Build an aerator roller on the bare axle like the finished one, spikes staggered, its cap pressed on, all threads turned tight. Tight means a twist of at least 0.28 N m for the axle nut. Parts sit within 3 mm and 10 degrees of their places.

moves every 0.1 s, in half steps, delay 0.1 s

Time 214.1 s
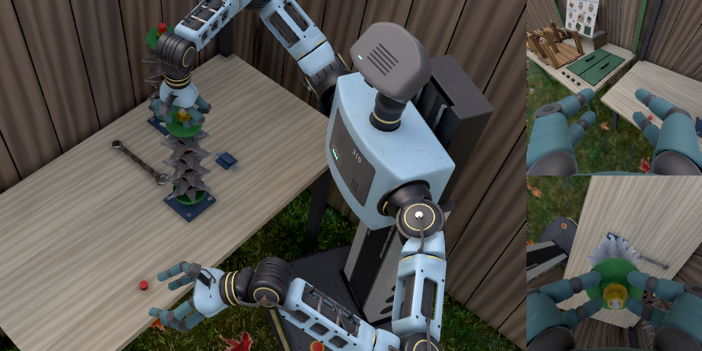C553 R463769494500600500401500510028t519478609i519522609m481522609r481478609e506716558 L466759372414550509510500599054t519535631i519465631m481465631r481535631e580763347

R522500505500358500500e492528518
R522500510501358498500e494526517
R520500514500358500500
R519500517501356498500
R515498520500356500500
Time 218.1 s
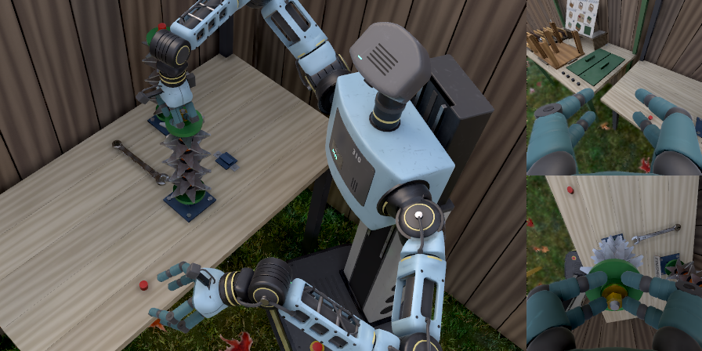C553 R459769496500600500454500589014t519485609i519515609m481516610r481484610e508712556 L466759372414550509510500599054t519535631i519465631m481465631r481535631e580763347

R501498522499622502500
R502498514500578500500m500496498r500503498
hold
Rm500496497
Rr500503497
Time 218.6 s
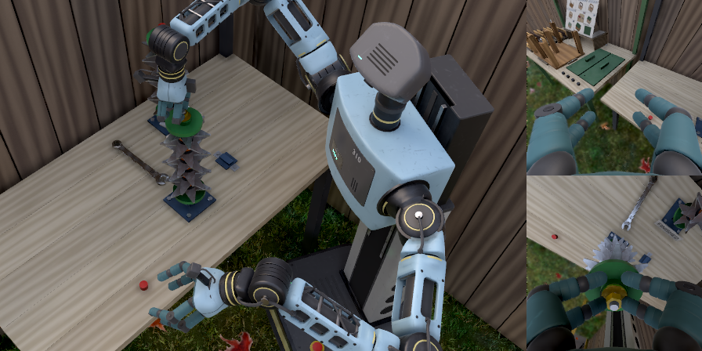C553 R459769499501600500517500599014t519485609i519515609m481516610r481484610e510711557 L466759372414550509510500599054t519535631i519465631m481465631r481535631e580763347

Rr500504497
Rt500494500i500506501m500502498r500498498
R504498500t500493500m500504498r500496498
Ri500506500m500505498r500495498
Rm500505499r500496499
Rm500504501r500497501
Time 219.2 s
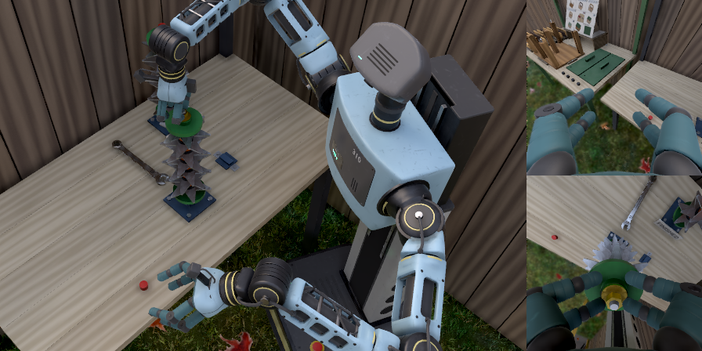C553 R459769499501600500517500599025t519479609i519520609m481519608r481481608e510711557 L466759372414550509510500599054t519535631i519465631m481465631r481535631e580763347

hold
R502500501500492500500
R502500495499454502500m500500501r500500501
R504498486499410502500
R506498481500376500500
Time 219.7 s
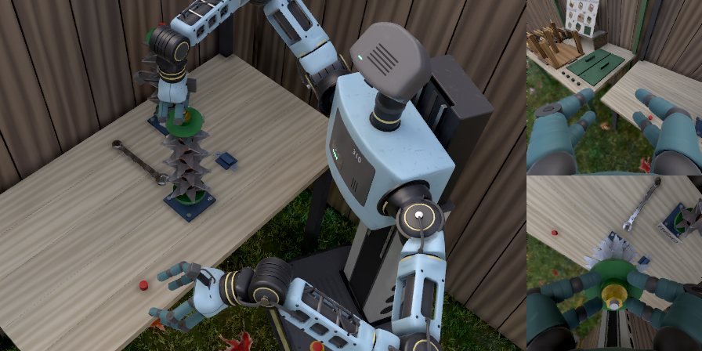C553 R459769498500600500496500600028t519478609i519522609m481522609r481478609e509712557 L466759372414550509510500599054t519535631i519465631m481465631r481535631e580763347

R509500480500360500500
R513500482500356500500
R517500486500354500500
R521500488500354500500e485524509
R523498493500352500500
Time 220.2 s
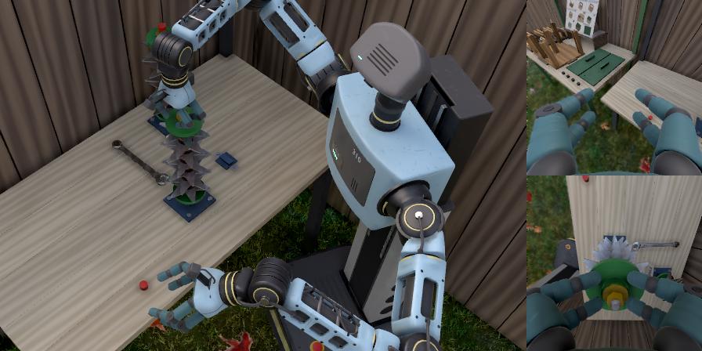C553 R461769495500600500418500558028t519478609i519522609m481522609r481478609e507715557 L466759372414550509510500599054t519535631i519465631m481465631r481535631e580763347

R523498497498354499500
R525500503498354499500
R523500506498354499500
R524500511500354500500e494526517
R520498514500354500500e496526518
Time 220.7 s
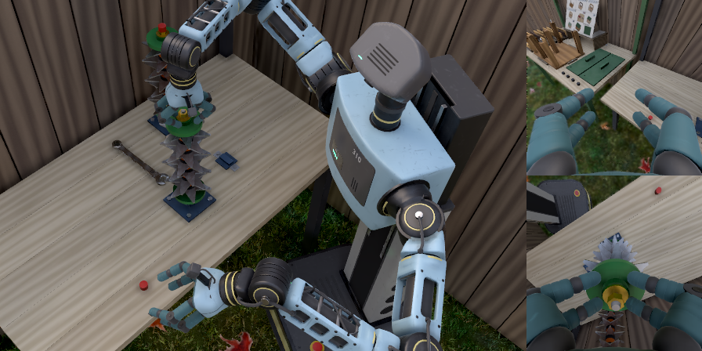C553 R466769495500600500414500449028t519478609i519522609m481522609r481478609e505720561 L466759372414550509510500599054t519535631i519465631m481465631r481535631e580763347

R519498517500352500500e496528518
R512500521500352500500e498526519
R509500524500354500500e499524517
R504500526502354501500e500522515
R500498524502354501500e499522513
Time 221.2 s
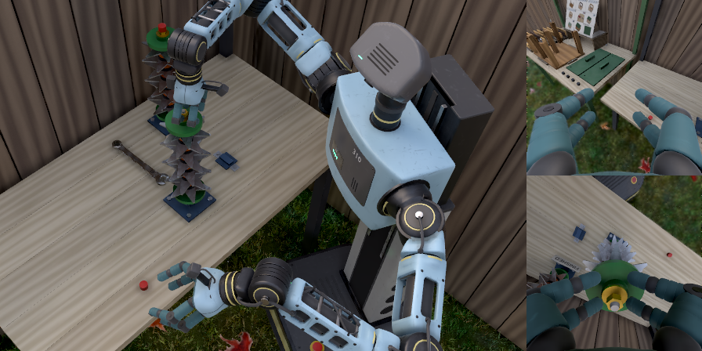C553 R468769499500600499501500400028t519478609i519522609m481522609r481478609e505726565 L466759372414550509510500599054t519535631i519465631m481465631r481535631e580763347

R495500522502352501500e498516508
R491500520500352500500e502506505
R485500518500354500500
R484498515500354500500
R482498510502354501500e498494495
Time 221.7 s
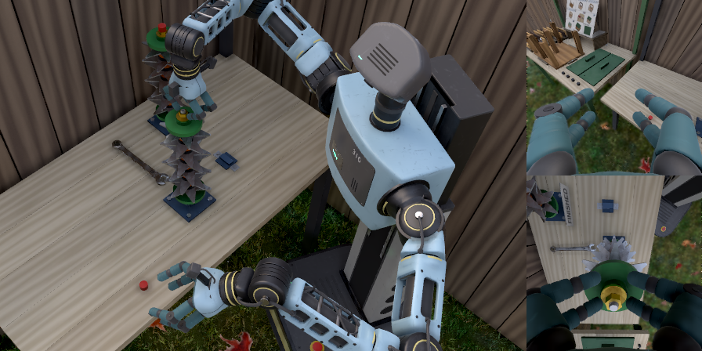C553 R466769503500600499587500451028t519478609i519522609m481522609r481478609e506728567 L466759372414550509510500599054t519535631i519465631m481465631r481535631e580763347

R480498506502352501500
R480500500500352500500
R479500497500360500500t500505500i500495500m500495500r500505500
R486500496499400502500
R494498499499444502500t500505500i500495500m500495500r500505500
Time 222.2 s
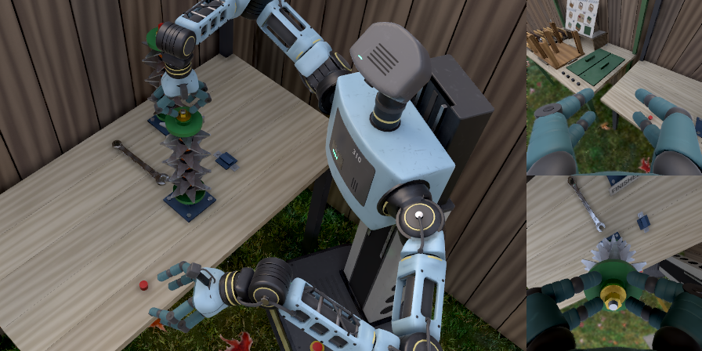C553 R462769503501600500592499540024t519480609i519520609m481520609r481480609e504728565 L466759372414550509510500599054t519535631i519465631m481465631r481535631e580763347

R500498500t500501499i500498499m500498499r500502499
Rt500505497i500494496m500493496r500507496
Rt500507495i500490493m500490493r500511493
R504498502500508500500t500507495i500490493m500490493r500512492
R509498504500548500500t500498502i500502503m500501502r500501501
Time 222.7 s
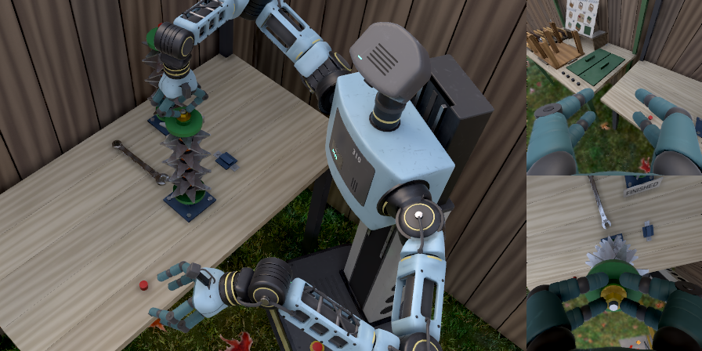C553 R461770502500600500584500554007t519488606i519511605m481514607r481484608e504728565 L466759372414550509510500599054t519535631i519465631m481465631r481535631e580763347

R517498506500592500500m500502503
R524498505500626500500m500502503e509498509
R525500503500640500500m500501502
R525500498500644500500
R524500496500646500500m500499500
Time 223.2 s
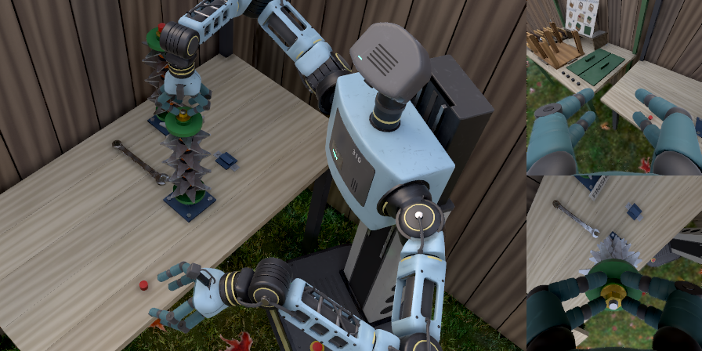C553 R465769503500600500597500475014t519485609i519515609m481517610r481483610e506727567 L466759372414550509510500599054t519535631i519465631m481465631r481535631e580763347

R524500491500646500500m500499499r500503499
R520500485500646500500e503484493
R515500481500648500500e500482487
R512500479500648500500m500499499r500503498
R508498477500648500500m500498499r500503498
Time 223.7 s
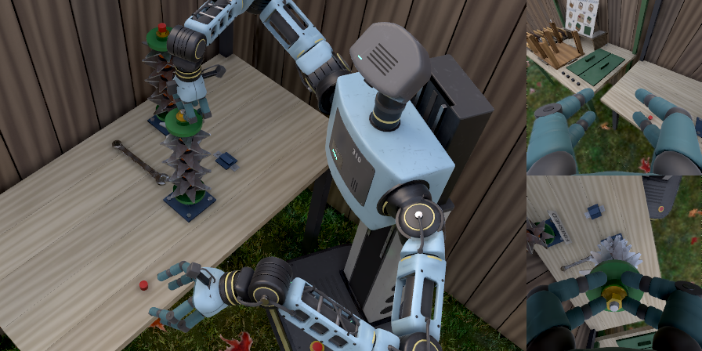C553 R468770500500600500537500407014t519485609i519515609m481517610r481484610e507724566 L466759372414550509510500599054t519535631i519465631m481465631r481535631e580763347

R502498477498646499500r500503498
R497498479498646499500
R494498480500646500500e499474473
R488500483500648500500m500498498r500503498
R484500486499648502500m500497498
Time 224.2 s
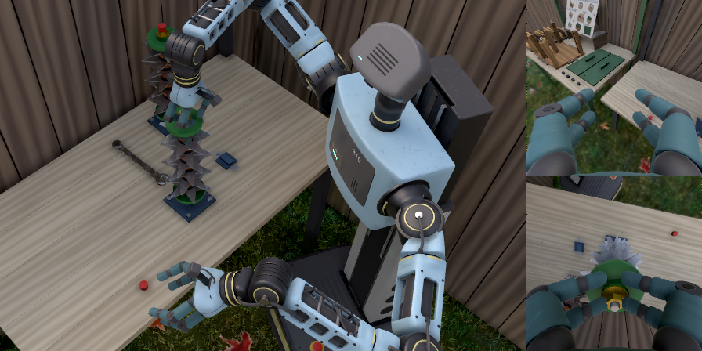C553 R467770495501600500430501428014t519485609i519515609m481517610r481484609e508717560 L466759372414550509510500599054t519535631i519465631m481465631r481535631e580763347

R482498492499648502500r500503498
R480498495499646502500
R480498500500646500500e498488481
R480498506500646500500m500496498e495494487
R482500511500648500500e491504496
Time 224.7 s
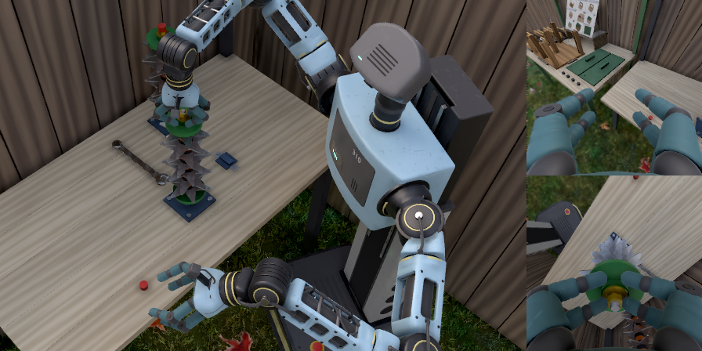C553 R463770494501600500403501525014t519485609i519515609m481517609r481484609e508713556 L466759372414550509510500599054t519535631i519465631m481465631r481535631e580763347

R484500515501648503500e496500498
R487498518501648503500e502498501
R490498522499646502500e502502505
R495498524500646500500m500495498e506498505
R500498524500640500500e511494505
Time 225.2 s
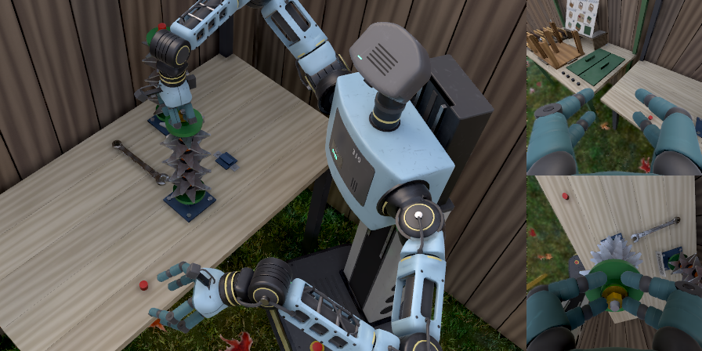C553 R459770497500600500473500596014t519485609i519515609m481516609r481484609e508712557 L466759372414550509510500599054t519535631i519465631m481465631r481535631e580763347

R502498519500600500500
R504498511500556500500
Rm500496497
hold
Rr500504498
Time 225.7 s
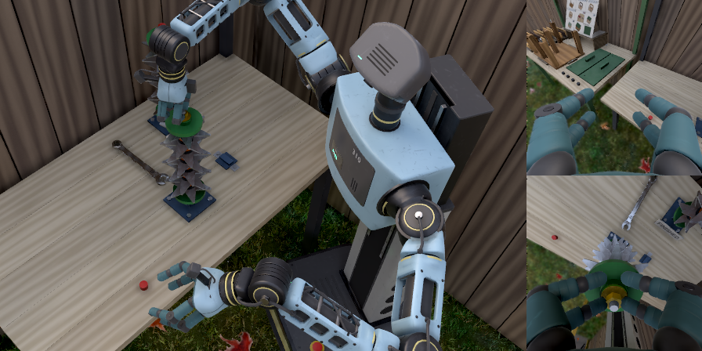C553 R459770499501600500518500598014t519485609i519515609m481515609r481484609e510712557 L466759372414550509510500599054t519535631i519465631m481465631r481535631e580763347

hold
Rt500493500i500507500m500503497r500497498
Rm500505497r500495498
Rm500505498r500495499
Rm500505500r500496500
Rm500503502r500498501
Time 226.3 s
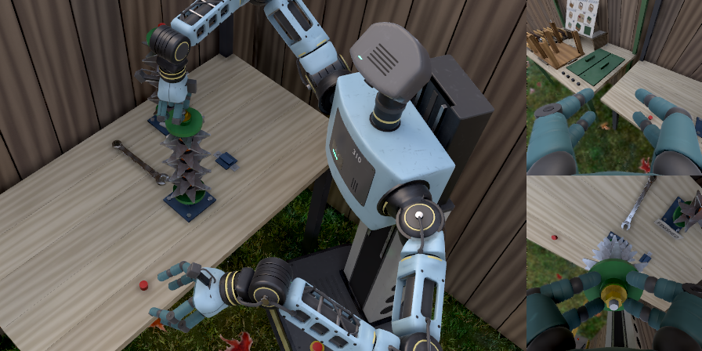C553 R459770499500600500517500598028t519478609i519522609m481521607r481479608e510712557 L466759372414550509510500599054t519535631i519465631m481465631r481535631e580763347

hold
R502500496500476500500
R503500488500432500500
R506500483500390500500
R507500479499366502500
R511498481499358502500
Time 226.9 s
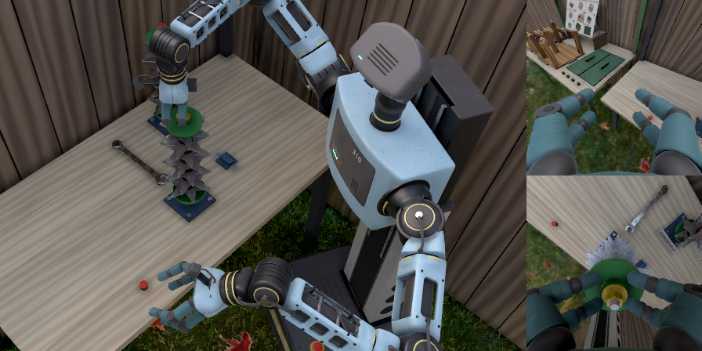C553 R459770497500600500478500597028t519478609i519522609m481522609r481478609e508713556 L466759372414550509510500599054t519535631i519465631m481465631r481535631e580763347

R515498482500356500500
R519498487500354500500
R522498490500354500500
R524500496498354499500e488526512
R525500498498354499500e489526515
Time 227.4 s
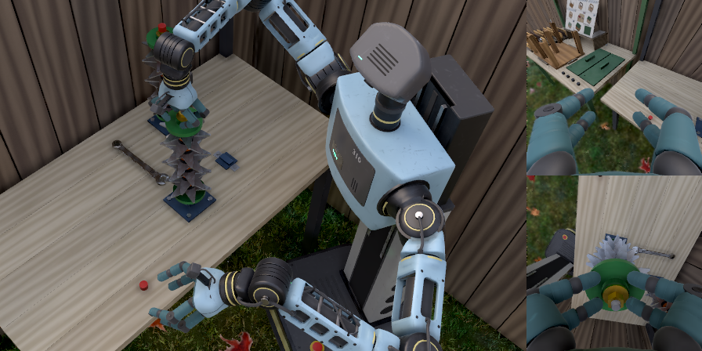C553 R462770494500600500409500540028t519478609i519522609m481522609r481478609e506716557 L466759372414550509510500599054t519535631i519465631m481465631r481535631e580763347

R524500505500356500500e491526516
R523500508500356500500e494524517
R521500512500354500500e496524518
R519498515501354498500e498524519
R515498520500354500500e499524517
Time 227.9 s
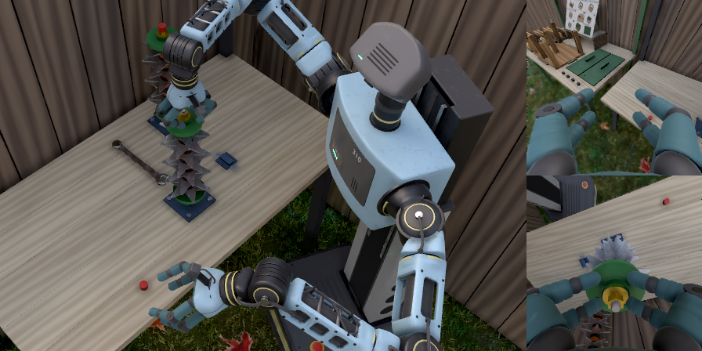C553 R467770495500600500419500442028t519478609i519522609m481522609r481478609e505721561 L466759372414550509510500599054t519535631i519465631m481465631r481535631e580763347

R512498523500354500500e501524518
R507500523500354500500e499524517
R503500523500356500500e498524514
R498500523502356501500e499520513
R494500523502354501500e501510507
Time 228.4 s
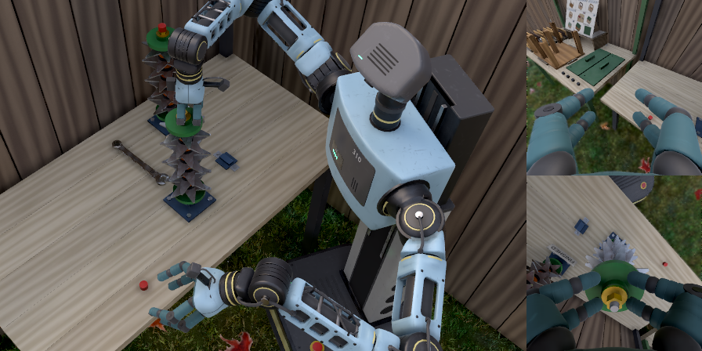C553 R468770499500600499509499400028t519478609i519522609m481522609r481478609e505726566 L466759372414550509510500599054t519535631i519465631m481465631r481535631e580763347

R489500519502354501500e503502503
R486498516500354500500e499504502
R483498512500354500500e497500497
R481498509500354500500e496496494
R479500503502354501500
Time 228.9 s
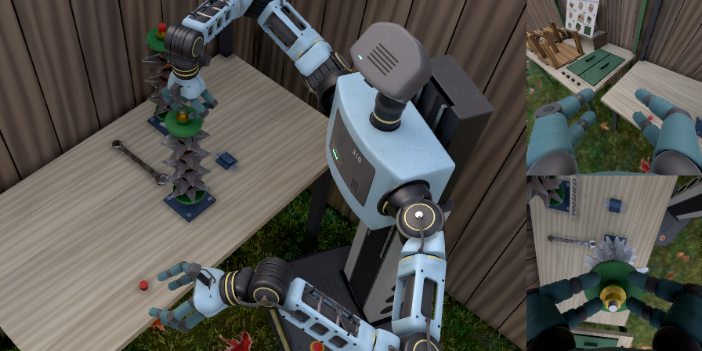C553 R466770503500600500591500458028t519478609i519522609m481522609r481478609e505728567 L466759372414550509510500599054t519535631i519465631m481465631r481535631e580763347

R478500499499354502500
R484500497499380502500t500505500i500495500m500495500r500505500
R490500498499424502500
Ri500495500
Rt500501500i500498500r500501500
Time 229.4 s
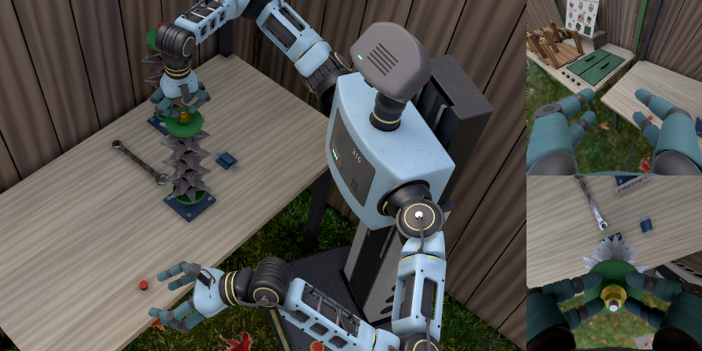C553 R462770503500600500589500545022t519481609i519519609m481519609r481481609e504728565 L466759372414550509510500599054t519535631i519465631m481465631r481535631e580763347

R502498501500496500500t500504497i500493496m500493496r500507496
Rt500508495i500488492m500488492r500512492
Rt500509494i500487491m500487491r500514491
R504498502t500505497i500493495m500490493r500511492
R507498503500526500500t500496504i500507506m500502503r500500502
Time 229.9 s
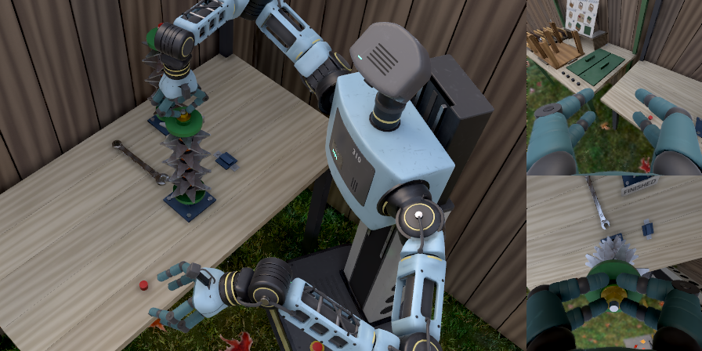C553 R461770502500600500586500550001t519489605i519506602m481514607r481485608e504728565 L466759372414550509510500599054t519535631i519465631m481465631r481535631e580763347

R515498505500570500500t500495504i500510508
R522498505500610500500m500502503r500500502
R525500503500632500500e508496506
R524500500500642500500e506496505
R524500496500644500500
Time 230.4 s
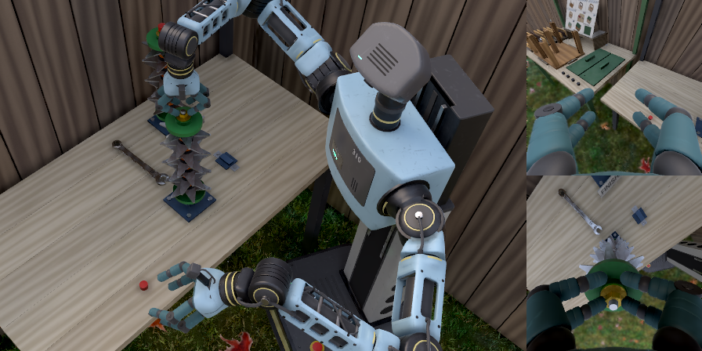C553 R464770503500600500600500502014t519485609i519515609m481517610r481483610e506727566 L466759372414550509510500599054t519535631i519465631m481465631r481535631e580763347

R523500493500646500500m500499499r500502499
R521500488500646500500r500503499
R518500484500646500500
R514500480500644500500r500503498
R510500478500644500500m500499499r500504498e500478480
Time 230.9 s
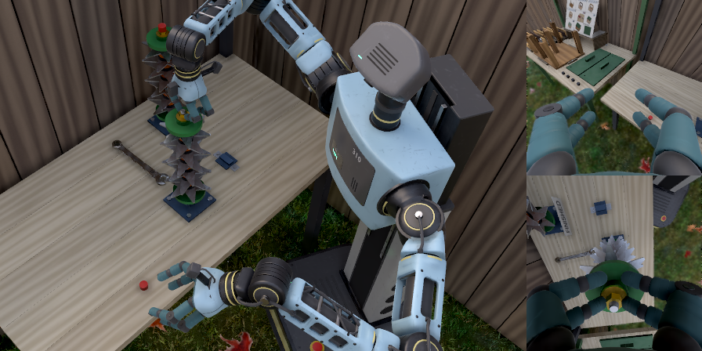C553 R468770501500600500553500415014t519485609i519515609m481516610r481483610e507724566 L466759372414550509510500599054t519535631i519465631m481465631r481535631e580763347

R504498477498646499500e497478477
R499498478498646499500m500498499e497478477
R495498478500646500500r500503498
R490498482500646500500
R487500485499646502500m500497498r500503497
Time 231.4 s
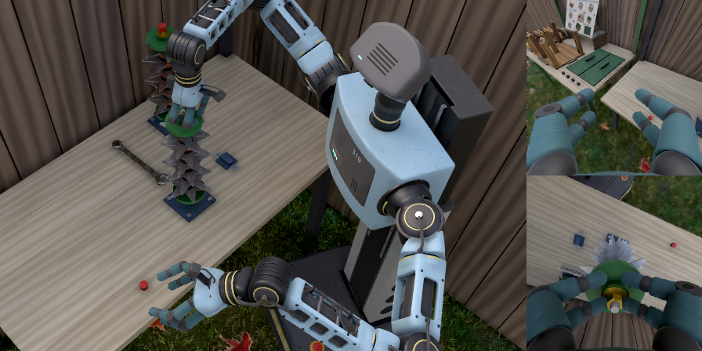C553 R468770496500600500454500411014t519485609i519515609m481517610r481484610e507719562 L466759372414550509510500599054t519535631i519465631m481465631r481535631e580763347

R483500488499646502500
R481498494499646502500
R479498497500646500500e499484478
R479498503500646500500r500503498e495494487
R481498509500644500500m500496498e493502492
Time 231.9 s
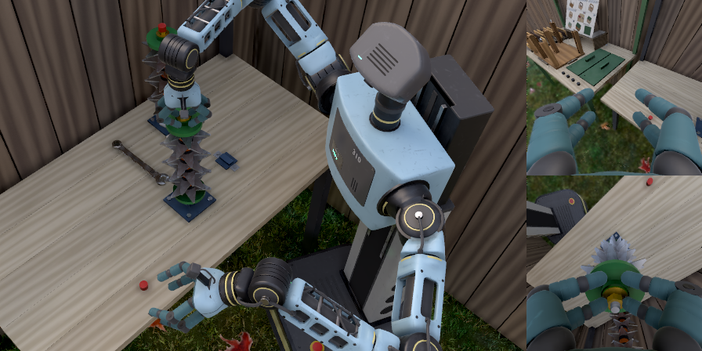C553 R464770494500600500400500495014t519485609i519515609m481517609r481485609e508713556 L466759372414550509510500599054t519535631i519465631m481465631r481535631e580763347

R483498512499644502500e495504498
R486498516501646503500e501498498
R489498519502646501500m500495498e501502503
R494498523500646500500e504500506
R497498525500646500500e508496506
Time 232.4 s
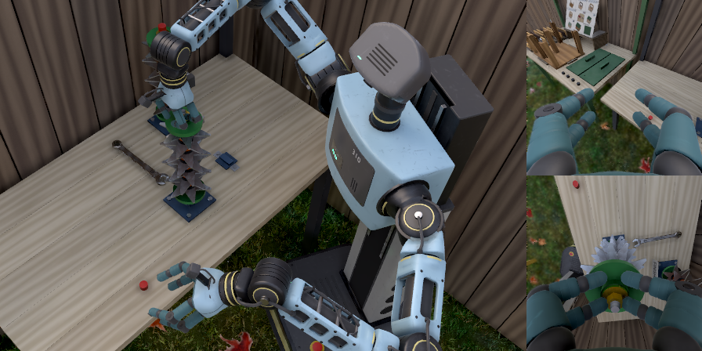C553 R459770496500600500454500589014t519485609i519515609m481517610r481485609e508713556 L466759372414550509510500599054t519535631i519465631m481465631r481535631e580763347

R502498521500620500500
R503498512502576501500m500495497
hold
hold
R504498502r500503499
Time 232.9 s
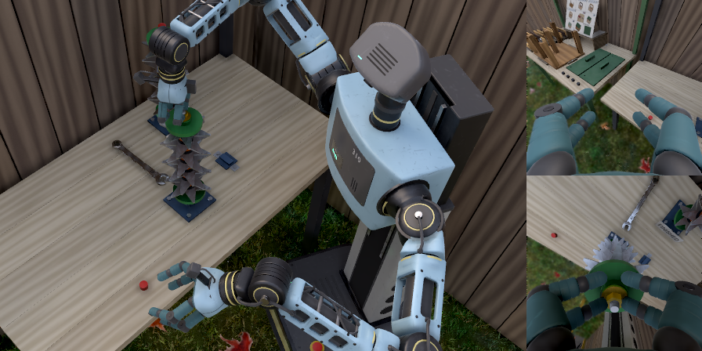C553 R459770499500600500515500599014t519485609i519515609m481516610r481484609e510711557 L466759372414550509510500599054t519535631i519465631m481465631r481535631e580763347

hold
Rt500494500i500506500m500501497r500497499
Rt500493500i500507500m500503497r500495499
Rm500504497r500494499
Rm500504499
R502500501499494502500m500504502r500497501
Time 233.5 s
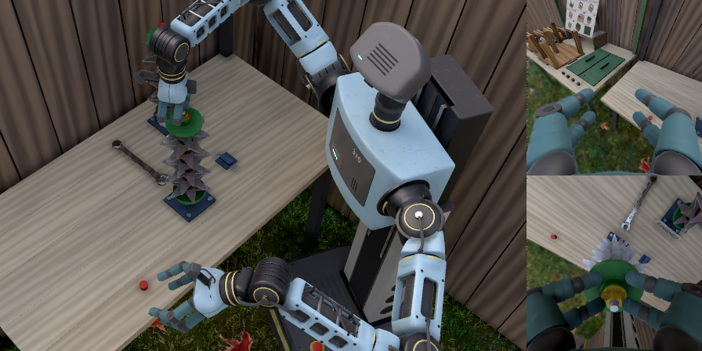C553 R459770499500600500516500599026t519479609i519521609m481518607r481480608e510711557 L466759372414550509510500599054t519535631i519465631m481465631r481535631e580763347

R502500495500454500500r500499501
R504500486500410500500
R506500481500376500500
R509500480498362499500
R513500482498358499500
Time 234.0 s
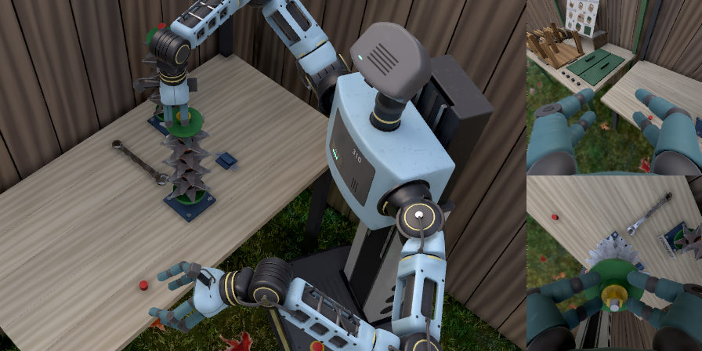C553 R459770497500600501477500597028t519478609i519522609m481522609r481478609e508713556 L466759372414550509510500599054t519535631i519465631m481465631r481535631e580763347

R517498486498356499500
R520498489500354500500
R523498493500354500500e487524509
R524500496500354500500e490526513
R524500500498356499500e491526516
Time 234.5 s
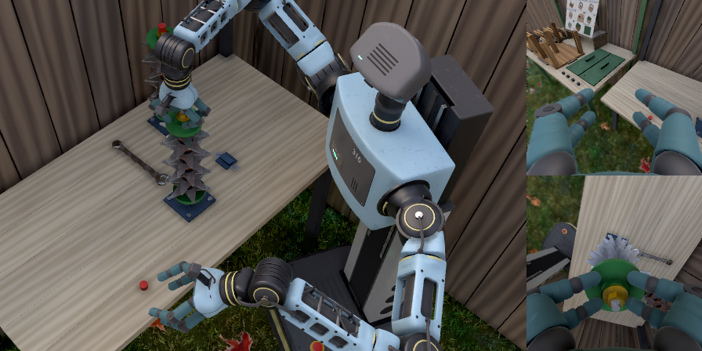C553 R463770494500600500405500530028t519478609i519522609m481522609r481478609e506717558 L466759372414550509510500599054t519535631i519465631m481465631r481535631e580763347

R523500506498356499500e494524517
R522500510500356500500e496524518
R519498515500354500500e498524519
R518498519500354500500e498524519
R514498522500354500500e500524520
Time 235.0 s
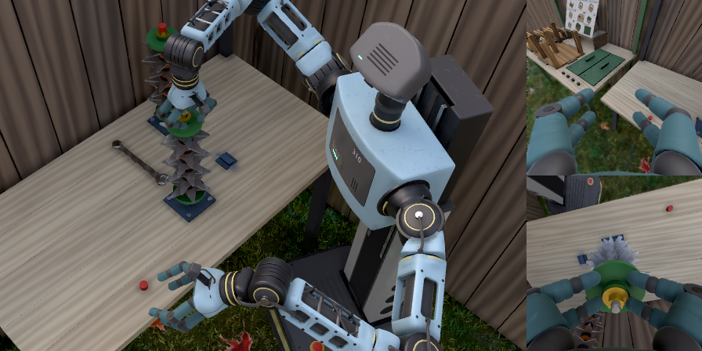C553 R467770495500600500426500433028t519478609i519522609m481522609r481478609e505722562 L466759372414550509510500599054t519535631i519465631m481465631r481535631e580763347

R510500522500354500500e499524517
R504500524500356500500e500524515
R501500522502356501500e499522513
R496500523502356501500e498516508
R491500520502354501500e502504505
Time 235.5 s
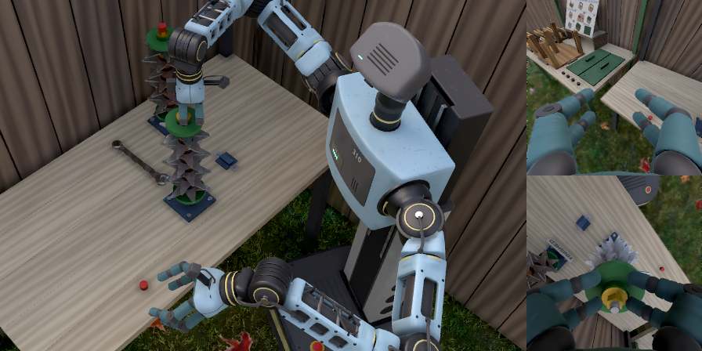C553 R468770500500600500530500404028t519478609i519522609m481522609r481478609e505728567 L466759372414550509510500599054t519535631i519465631m481465631r481535631e580763347

R487500518500354500500
R484498515500354500500
R482498511500354500500
R480498506502354501500e495494491
R479500502502354501500e492496488
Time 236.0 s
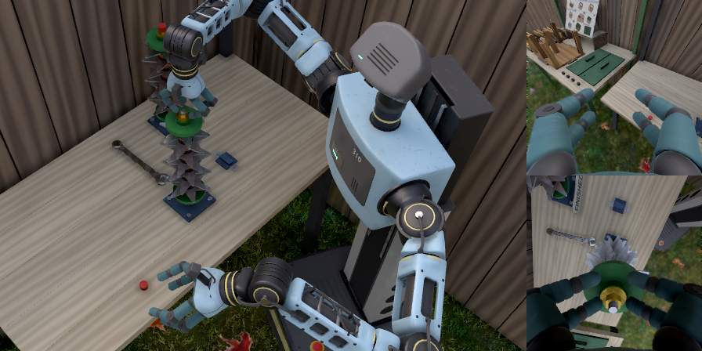C553 R465770503500600500597499477028t519478609i519522609m481522609r481478609e505728567 L466759372414550509510500599054t519535631i519465631m481465631r481535631e580763347

R481500498499362502500t500505500i500495500m500495500r500505500
R486500496499400502500
Rt500505500i500495500m500495500r500505500
Rt500501499i500498499m500498499r500502499
R502498501500494500500t500505497i500493496m500493496r500507496
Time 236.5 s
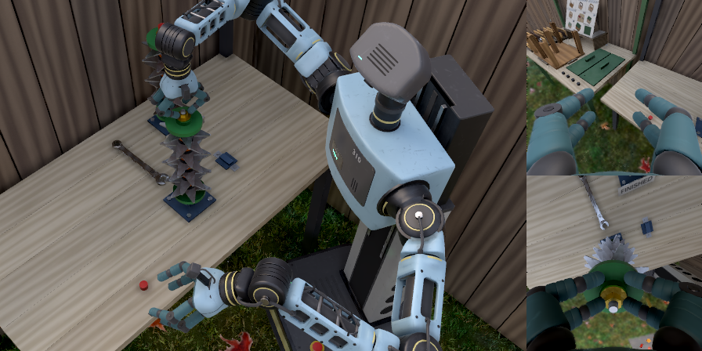C553 R461770503500600500587500549018t519483609i519518609m481517609r481482609e504728565 L466759372414550509510500599054t519535631i519465631m481465631r481535631e580763347

Rt500507495i500489493m500489493r500511493
R504498502500508500500t500508495i500489493m500489493r500512492
R511498505500546500500t500498503i500503503m500501502r500501501
R517498506500590500500
R523498504500624500500m500502503
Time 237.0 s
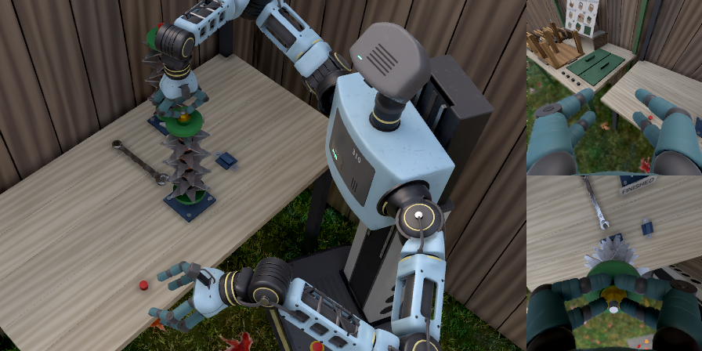C553 R462770503500600500592500538006t519488607i519510605m481515608r481484609e505728566 L466759372414550509510500599054t519535631i519465631m481465631r481535631e580763347

R526500501500638500500t500498501e508494506
R526500496500644500500i500501501e507492503
R525500494500646500500e506490501
R522500490500646500500m500499499r500503499e506484496
R519500487500646500500e504482491
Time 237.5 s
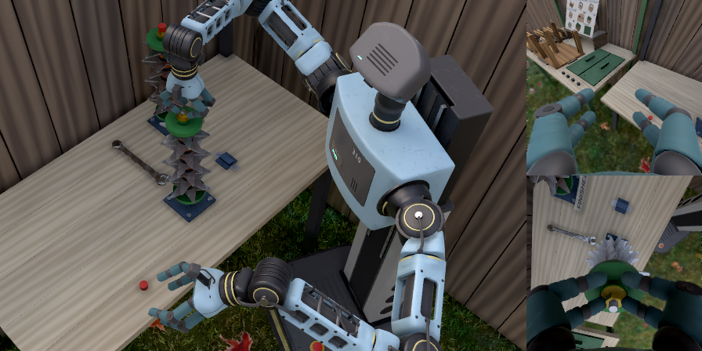C553 R466770502500600500588500453015t519484609i519515609m481516610r481483610e506726567 L466759372414550509510500599054t519535631i519465631m481465631r481535631e580763347

R515500481500646500500e502478486
R512498479500646500500r500503499e501476483
R505498478500646500500m500499499r500503498
R501498478498644499500m500499498r500503498
R497500479498644499500m500498498r500503498
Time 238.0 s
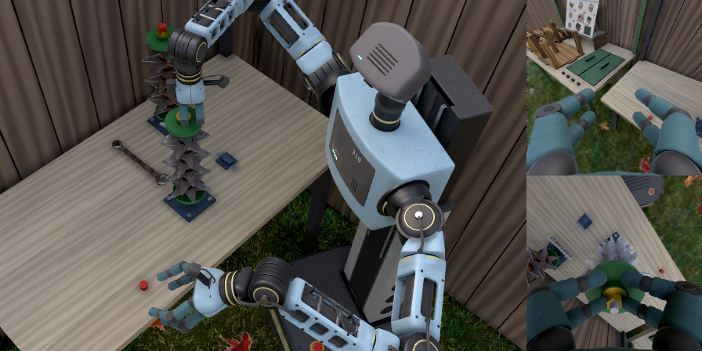C553 R468770498500600501493501400015t519484609i519515609m481517610r481484610e507720563 L466759372414550509510500599054t519535631i519465631m481465631r481535631e580763347

R494500480499646502500r500503498
R488498483499646502500r500503498
R484498486500646500500m500497498e501474474
R482498492500646500500
R480498495500646500500
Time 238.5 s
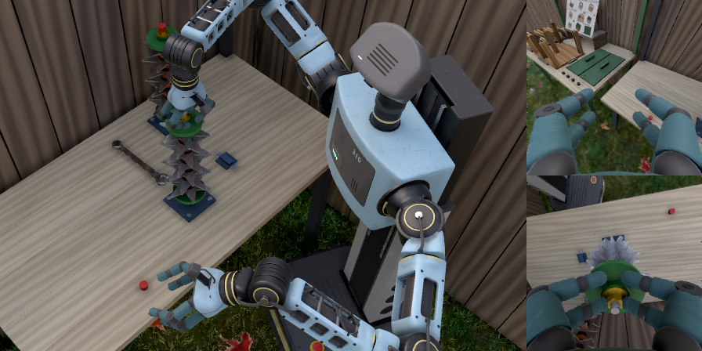C553 R466770494501600500411501455015t519484609i519515609m481517609r481484609e508714558 L466759372414550509510500599054t519535631i519465631m481465631r481535631e580763347

R480498500499646502500m500496498e500484480
R480498506501646503500e499492488
R482498511499646502500e495502496
R484498515499644502500e496504498
R487498518500644500500m500495498e499502502
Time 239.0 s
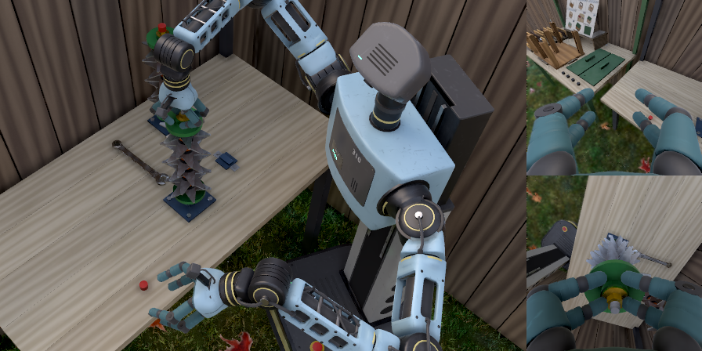C553 R461771494500600500416500554015t519484609i519515609m481517609r481485609e508712556 L466759372414550509510500599054t519535631i519465631m481465631r481535631e580763347

R490498522500646500500e499504506
R495498524500646500500e506498507
R500498524502638501500m500495497e511492505
R503498517502600501500
hold
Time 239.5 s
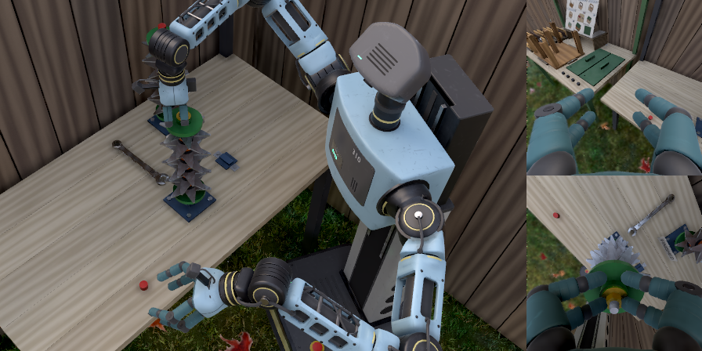C553 R459771498500600500493500600015t519484609i519515609m481516610r481484609e509712557 L466759372414550509510500599054t519535631i519465631m481465631r481535631e580763347

R505498504
Rr500504498
hold
hold
Rt500493500i500507500m500503497r500497498
Rm500504497r500495498
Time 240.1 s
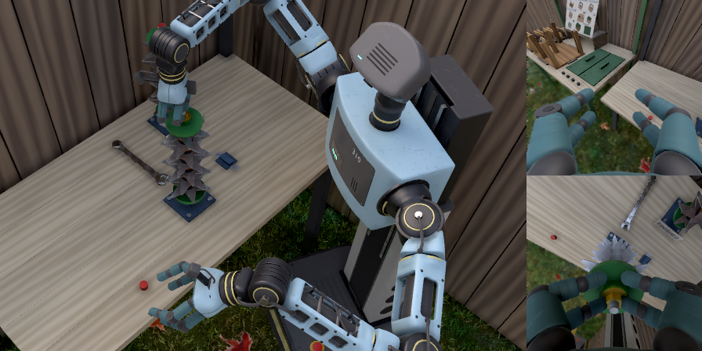C553 R459771499500600500517500599015t519484609i519515609m481516609r481484609e510711557 L466759372414550509510500599054t519535631i519465631m481465631r481535631e580763347

Rt500495500m500505497r500495498
Rm500505500r500496500
Rm500503502r500498501
hold
R502498496500476500500r500499501
R502498490500432500500
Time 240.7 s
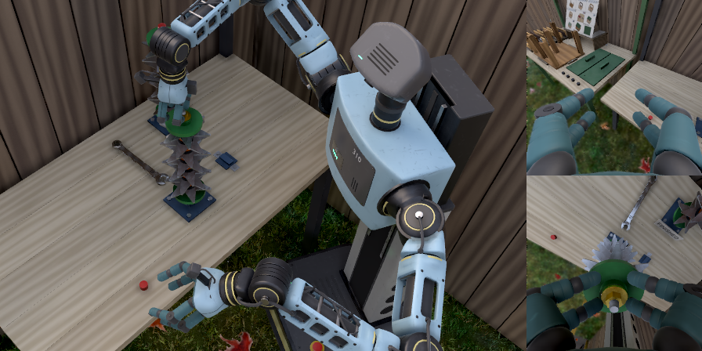C553 R459770499500600500516500599028t519478609i519522609m481522608r481478608e510711557 L466759372414550509510500599054t519535631i519465631m481465631r481535631e580763347

R505498485500390500500
R507500479500366500500
R511500481498358499500
R515500482498356499500
R519500487498356499500
